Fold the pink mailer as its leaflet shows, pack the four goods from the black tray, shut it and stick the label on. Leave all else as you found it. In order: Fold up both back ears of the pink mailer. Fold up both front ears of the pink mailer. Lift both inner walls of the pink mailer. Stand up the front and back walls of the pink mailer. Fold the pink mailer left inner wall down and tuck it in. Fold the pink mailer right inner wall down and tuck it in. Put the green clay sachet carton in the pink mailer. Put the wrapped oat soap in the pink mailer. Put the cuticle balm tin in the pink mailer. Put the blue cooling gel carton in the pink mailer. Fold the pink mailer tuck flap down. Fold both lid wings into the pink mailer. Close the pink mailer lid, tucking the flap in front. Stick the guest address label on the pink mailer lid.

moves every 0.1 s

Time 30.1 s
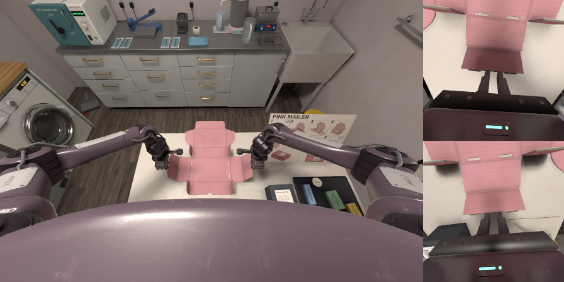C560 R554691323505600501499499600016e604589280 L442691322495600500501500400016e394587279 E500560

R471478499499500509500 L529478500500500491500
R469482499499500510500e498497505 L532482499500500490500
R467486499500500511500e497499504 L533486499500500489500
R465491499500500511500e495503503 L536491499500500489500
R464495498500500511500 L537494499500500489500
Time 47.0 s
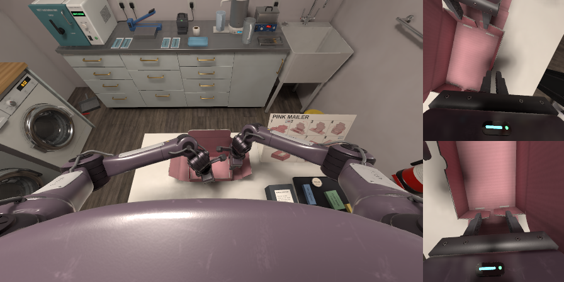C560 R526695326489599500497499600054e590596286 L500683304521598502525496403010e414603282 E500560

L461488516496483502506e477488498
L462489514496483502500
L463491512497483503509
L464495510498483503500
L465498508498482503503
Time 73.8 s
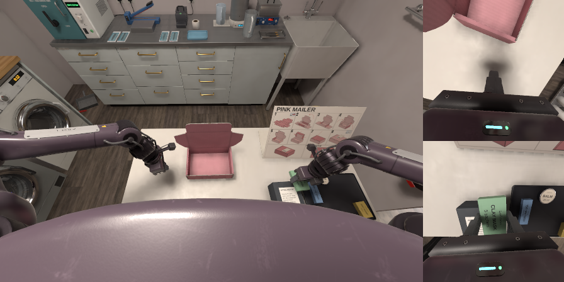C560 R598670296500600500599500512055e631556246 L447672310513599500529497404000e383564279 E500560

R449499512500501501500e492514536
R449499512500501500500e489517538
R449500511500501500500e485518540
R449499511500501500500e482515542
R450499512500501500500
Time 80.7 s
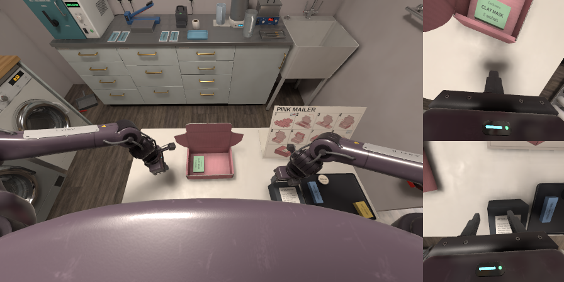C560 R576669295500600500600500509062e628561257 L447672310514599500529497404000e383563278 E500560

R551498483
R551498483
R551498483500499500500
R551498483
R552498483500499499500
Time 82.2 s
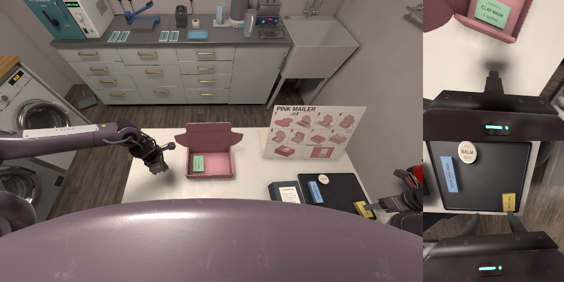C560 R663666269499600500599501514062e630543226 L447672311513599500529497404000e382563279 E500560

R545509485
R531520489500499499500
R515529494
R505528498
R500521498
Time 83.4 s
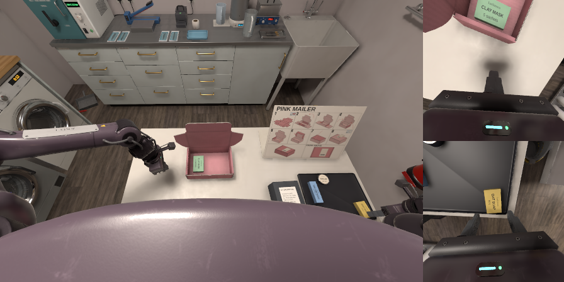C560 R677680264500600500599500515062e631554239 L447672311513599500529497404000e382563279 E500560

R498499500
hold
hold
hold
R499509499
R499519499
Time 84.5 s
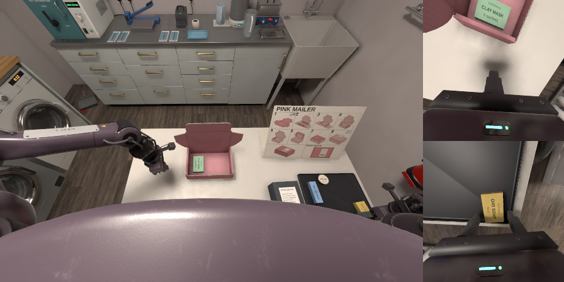C560 R677694264500600500599500515062e629564248 L447672311513599500529496404000e382563278 E500560

hold
hold
R499499500500500500479
hold
hold
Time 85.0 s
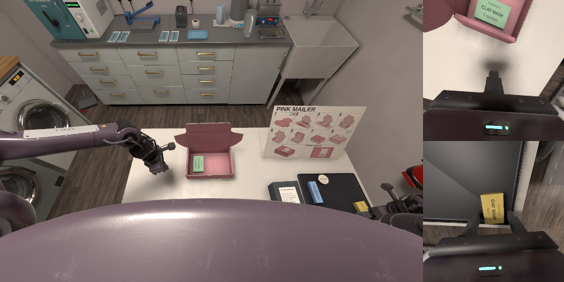C560 R677694264500600500599500515062e629565248 L447672311513599500529497404000e382563279 E500560

hold
hold
hold
hold
hold
R499487499
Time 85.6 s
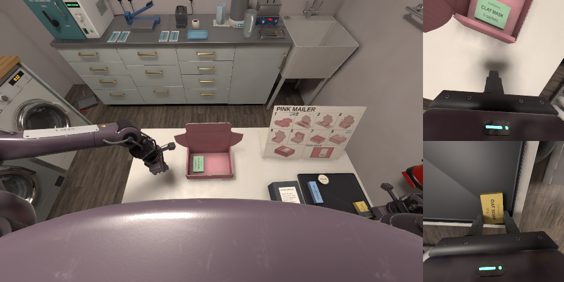C560 R677694264500600499599500515043e629565248 L447672311513599500529497404000e382563279 E500560

R499474499
R500462499
R497455499
R487455503
R476461508
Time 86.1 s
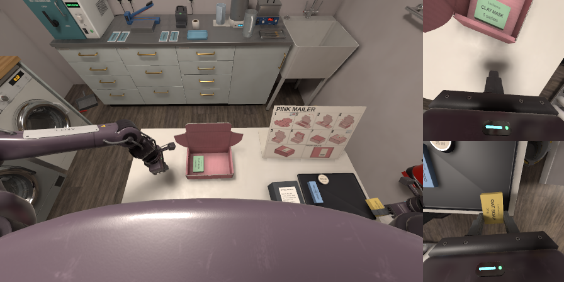C560 R674672266500600500599500515043e631550234 L446672311513599500529497404000e382563279 E500560

R464477513500501500500
R454492517
R450499519
R451500518500501501500
R451500518500502501500
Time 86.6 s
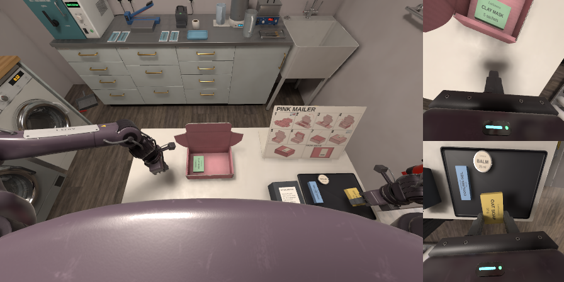C560 R649669275500600500599500513043e630546226 L447672311513599500529496404000e382563279 E500560

R451500517
R450500517501501500500
R450500518
R450499518500501500500
R451499518
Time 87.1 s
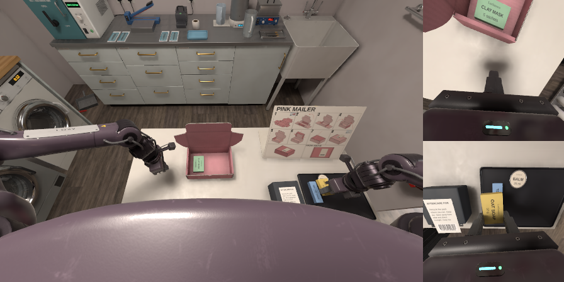C560 R622669285500600500599500511043e631548231 L447672311513599500529497404000e382563279 E500560

R451500518500501501500
R451500517
R451499517500501500500
R451499517
R451500518500501500500e495514539
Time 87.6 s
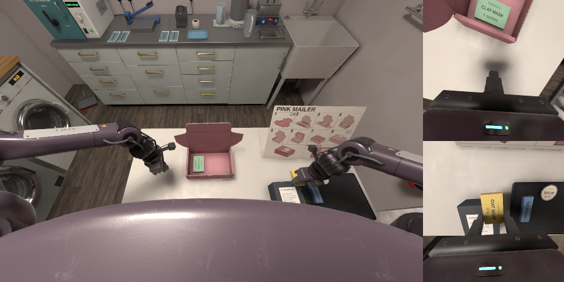C560 R595669296500600500600500509043e631555245 L447672311513599500529497404000e382563279 E500560

R451500518
R451499519501501500500
R451500517
R451500517500501500500
R451499517
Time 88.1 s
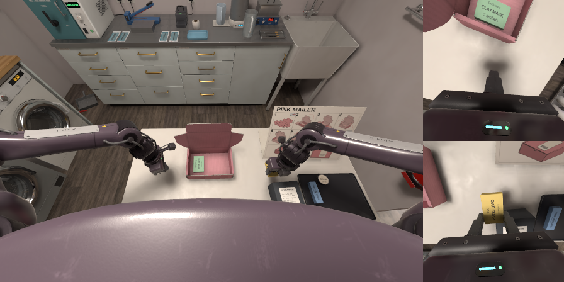C560 R570670305500600500600500508043e624564268 L447672310513599500529496404000e383564278 E500560

R451499517500501500500e472514544
R451500518e468512543
R452500518500501500500e465512539
R451500517e464512535
R451499517501501500500e461511532
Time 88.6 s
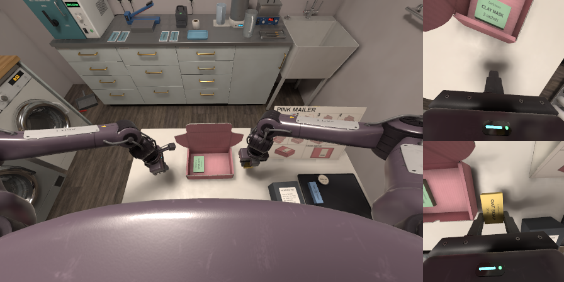C560 R540670316500600500600500506043e606571289 L447672310514599500529496404000e383563278 E500560

R452499517501501500500e459509529
R453499517500501500500
R455500517500501501500
R460501515
R467502512501501500500
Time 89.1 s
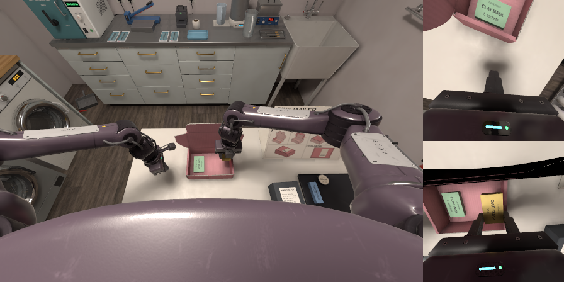C560 R516671325500600500600500504043e584576302 L447672310514599500529496404000e383563278 E500560

R477506508
R487511504
R495508501
hold
hold
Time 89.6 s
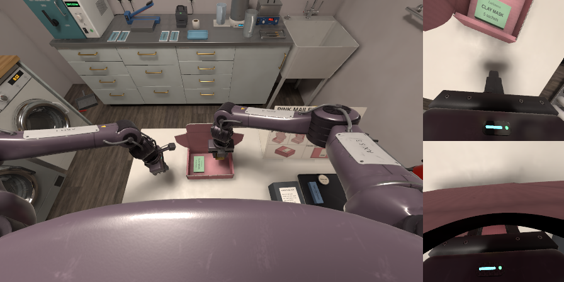C560 R510674327500600500600500503043e575578304 L447672310514599500529497404000e383563278 E500560

hold
hold
hold
R502499499
hold
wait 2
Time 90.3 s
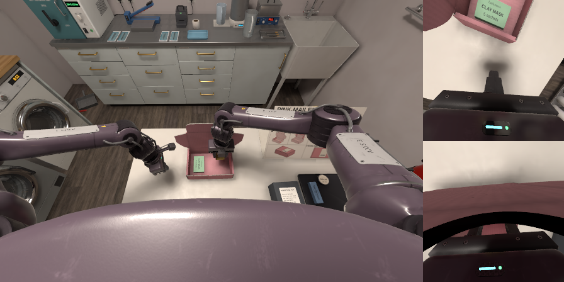C560 R511674327500600500600500504043e576578304 L447672310514599500529496404000e383563278 E500560

R502510498
R502522498e493507499
R502529499
R502529500
R505526499
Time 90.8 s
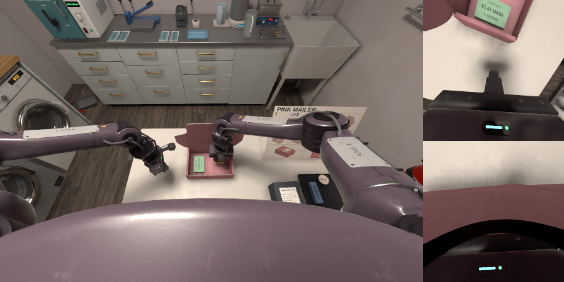C560 R511687327500600500600500504043e573583302 L447672310514599500529496404000e383563278 E500560

R506521498
R505516499
R502511499500500500507
R500505499
R500501499
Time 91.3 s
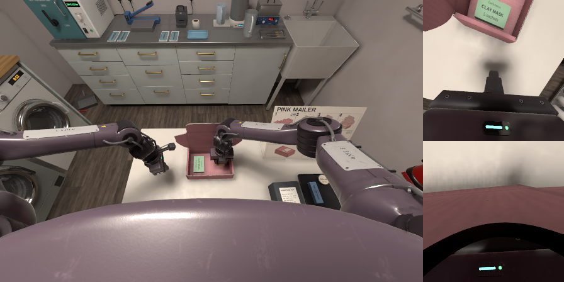C560 R512694327500600500600500503044e571587301 L447672310514599500529496404000e383563278 E500560

hold
hold
hold
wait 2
R501488499
R501474499
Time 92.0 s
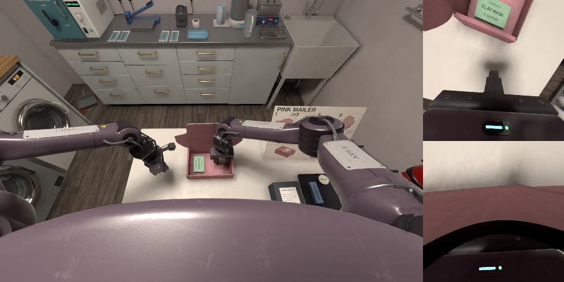C560 R512692327500600500600500504050e572586301 L447672310514599500529496404000e383563278 E500560

R502461499e511481507
R505454498e515477507
R520461495500501500500e527480500
R537473492499501500504
R549485490499502500500
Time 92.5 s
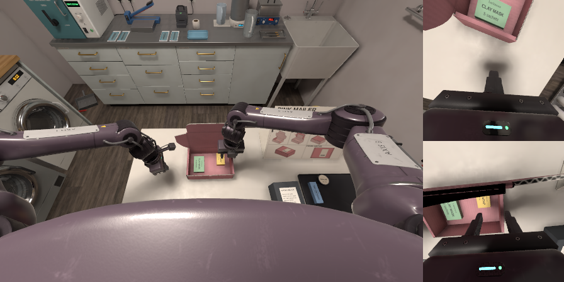C560 R524671325500600500600500502050e586576301 L447672310514599500529496404000e383563278 E500560

R554494489500502500505
R554497489500502500500
R553497489500502500500e539487475
R553497489500502500500
R553497489500502500504
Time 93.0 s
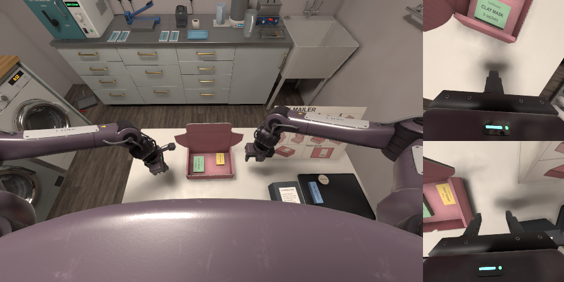C560 R553670320500600500600500498059e609569287 L447672310514599500529496404000e383563278 E500560

R553497489500502500500
R553497490500502500500
R553497489500502500500
R553498489500502500504
R553498489499502499500
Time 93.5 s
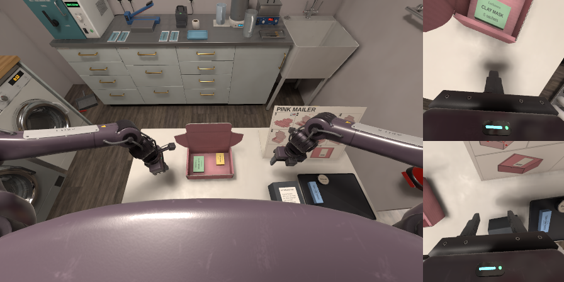C560 R583668314500600500600500494063e624563267 L447672310514599500529497404000e383563278 E500560

R552497489500502499500
R553496489500502500500
R553496490500502500503
R552497490500502500500
R552497489500503500500
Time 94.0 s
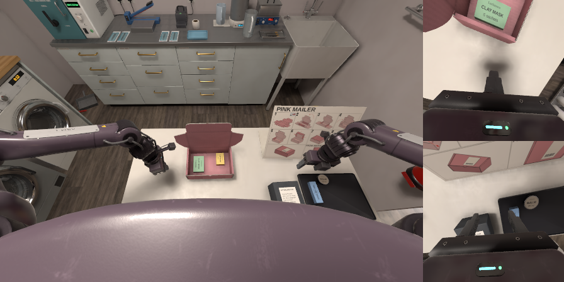C560 R609667310500600500600500491066e630557251 L447672310514599500529497404000e382563278 E500560

R552497489
R552497489500502499504
R551501489500502499500
R546508491500502500500
R532520493
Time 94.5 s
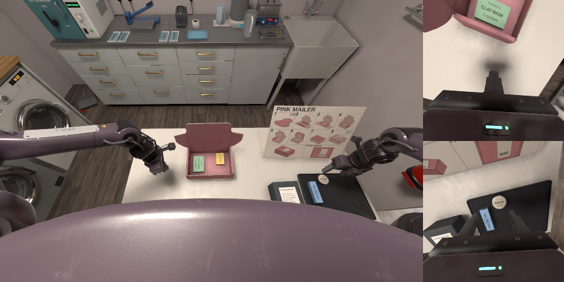C560 R640669304499600500599501486070e631554245 L447672311513599501529497404000e382564279 E500560

R516529496
R505528498e497509519
R500521499
R499510500
hold
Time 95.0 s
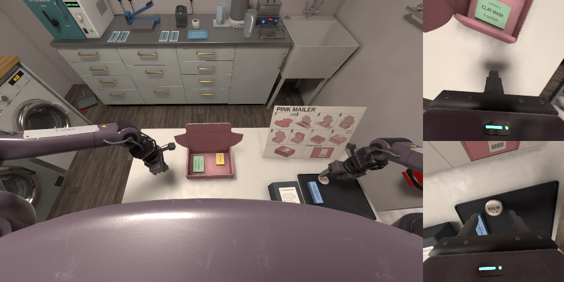C560 R642681303500600500599500487070e629558251 L447672310513599500529496404000e382563278 E500560

hold
hold
hold
hold
R497499500
hold
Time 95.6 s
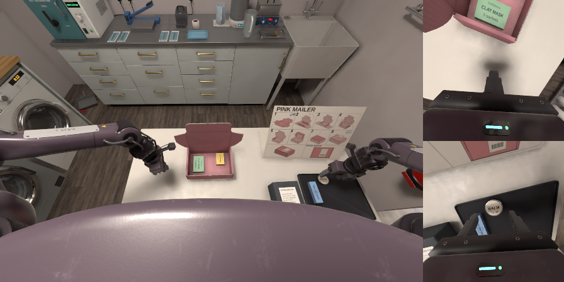C560 R642681304500600500599500486070e629558252 L447672310513599500529497404000e382563278 E500560

hold
hold
R498510499
R498521500
R498524500
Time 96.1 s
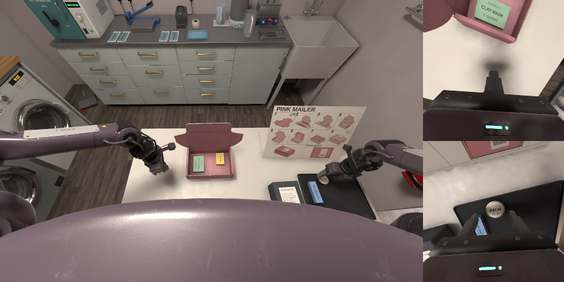C560 R642686304500600500599500486070e628561255 L447672311513599500529497404000e382563279 E500560

R499522500
R499518499
R499513499
R499506499
hold
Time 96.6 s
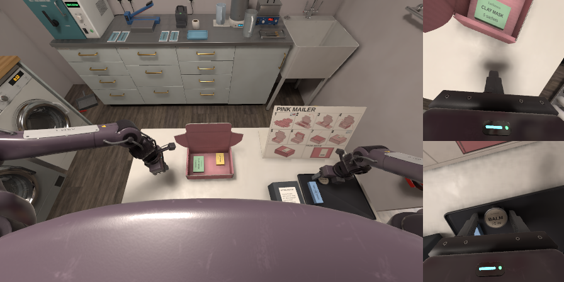C560 R642695304500600500599500486070e626566259 L447672310513599500529497404000e382563278 E500560

hold
R499499499501500500479
hold
hold
hold
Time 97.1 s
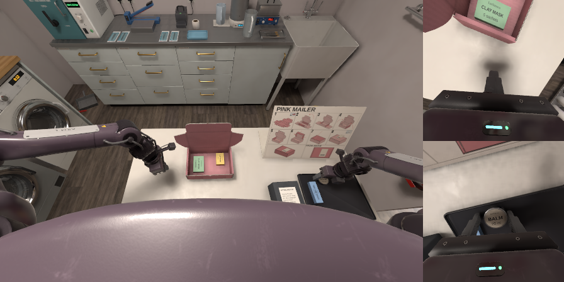C560 R641695304500600500599501486053e626566259 L447672310513599500529497404000e382563278 E500560

hold
hold
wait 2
R499487499
R499474499
R499463499
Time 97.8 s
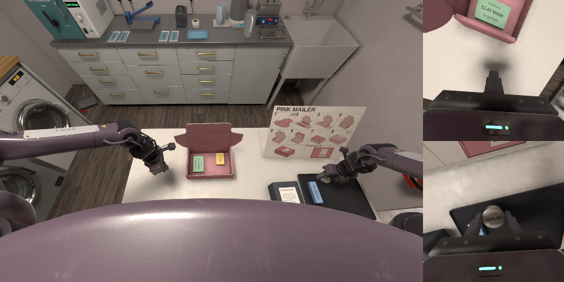C560 R641688304500600500599500486051e628563256 L447672310513599500529497404000e382563278 E500560

R497455499
R488455500
R475462502
R461477503499499500500
R452492504499498500500
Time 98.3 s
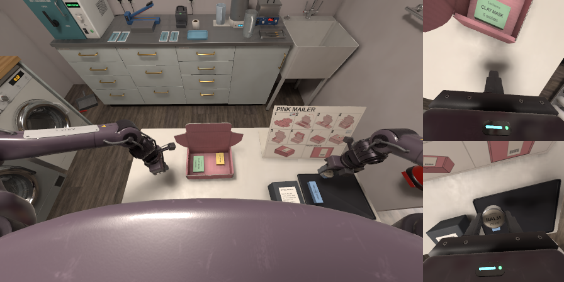C560 R631670305500600500599500487051e631555246 L447672311513599501529497404000e382564279 E500560

R448499505500498500500
R447500504500498500500
R447499504500498500500
R447499504500498500500e495507523
R448500504500498500500e493507527
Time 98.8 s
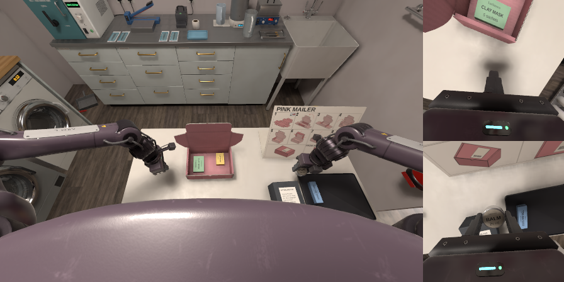C560 R600670308500600500600500491051e629557253 L447672310513599500529497404000e382563279 E500560

R448500505500498501500
R448500504500498501500
R448499504500498500500
R448499504500498500500
R448500504500498500500e480511537
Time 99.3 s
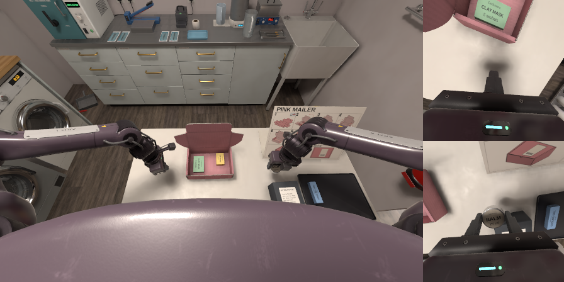C560 R571670311500600500600500495051e623564268 L447672310513599500529497404000e383564278 E500560

R448500504500498500500
R448499505500498500500
R448499504500498500500
R449500504500498500500
R449500503500498501500e463512531
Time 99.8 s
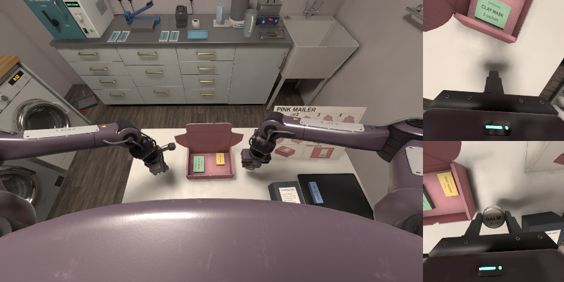C560 R542670313500600500600500499051e608571288 L447672310514599500529496404000e383563278 E500560

R449499504500498501500e459510530
R450499504500498500500e458510527
R451500504501498500500e457510523
R457501503501498500500e461509517
R464502502500498500500e466506513
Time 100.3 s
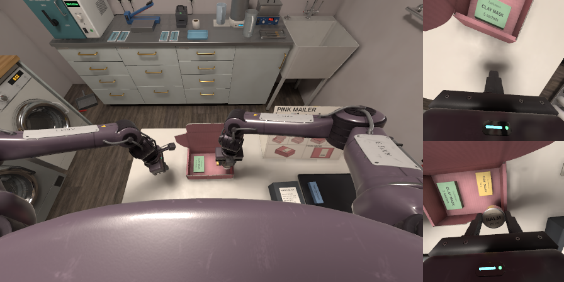C560 R516671316500600500600500503051e586576301 L447672310514599500529496404000e383563278 E500560

R476507501
R487510501
R495507500
hold
hold
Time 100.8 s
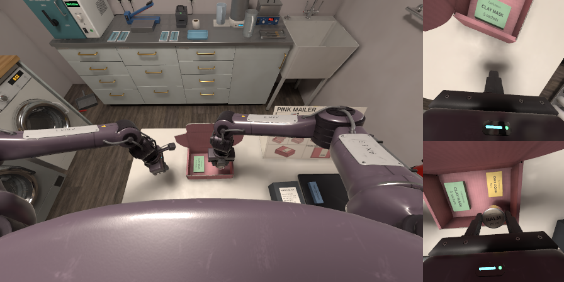C560 R510674317500600500600500503051e578579303 L447672310514599500529496404000e383563278 E500560

hold
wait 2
R502500499
R503500498
hold
hold
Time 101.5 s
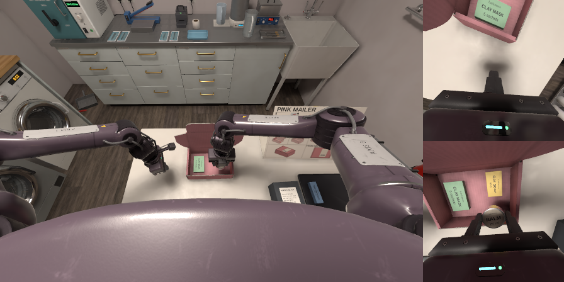C560 R511674316500600500600500503051e578579303 L447672310514599500529496404000e383563278 E500560

hold
R501511500
R502523500
R503529499
R503530499
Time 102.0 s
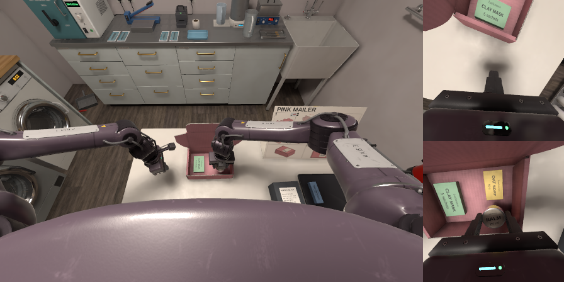C560 R511684317500600500600500503051e577583301 L447672310514599500529496404000e383563278 E500560

R504528499
R505523499
R504516499e496504498
R502511499501499501508e496502500
R501506500
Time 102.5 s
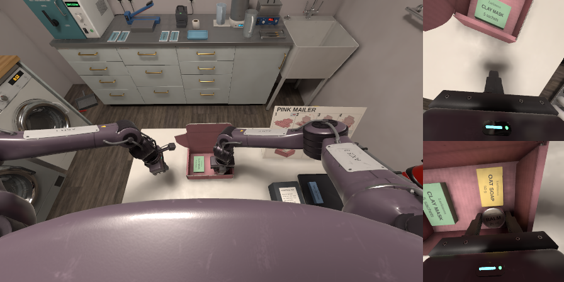C560 R513695317500600500600500504051e575587300 L447672310514599500529496404000e383563278 E500560

R501501499500500500500
hold
hold
hold
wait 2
R501488499
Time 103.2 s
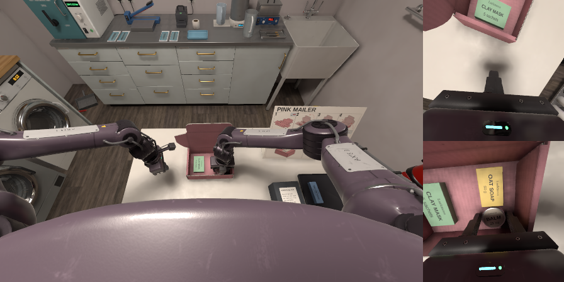C560 R513694316500600500600500504059e575587299 L447672310514599500529496404000e383563278 E500560

R501474499
R501461500
R504455498
R517459495e522479502
R534469491500500500497e533479495
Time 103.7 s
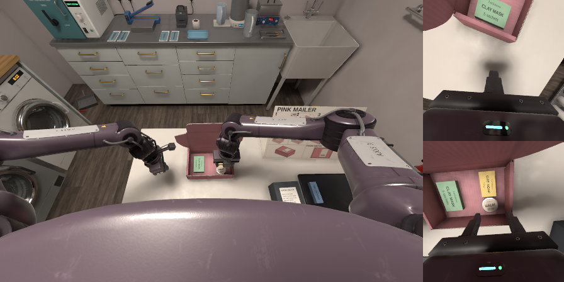C560 R518674315500600501600500504059e583579301 L447672310514599500529496404000e383563278 E500560

R546483487
R552493486
R553497485
R552497485
R552497486
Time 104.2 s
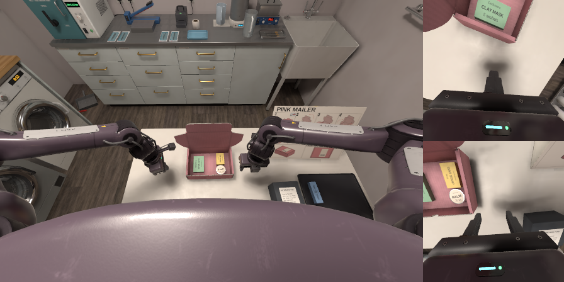C560 R545670308500600501600500504056e607572288 L447672310514599500529497404000e383563278 E500560

R552497486e535483465
R552497486e532481463
R552497486500500500497
R553497486
R553497486
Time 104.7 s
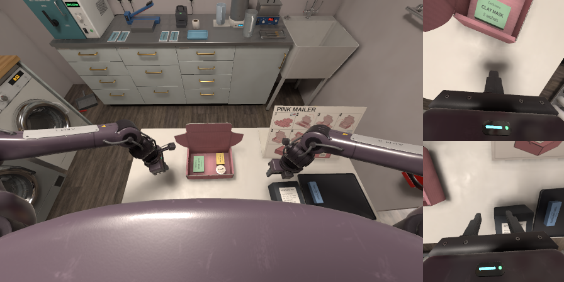C560 R575668301500600501600500504053e625562265 L447672310514599500529497404000e383563278 E500560

R551497485
R551497485
R552496486
R552496487
R551497486
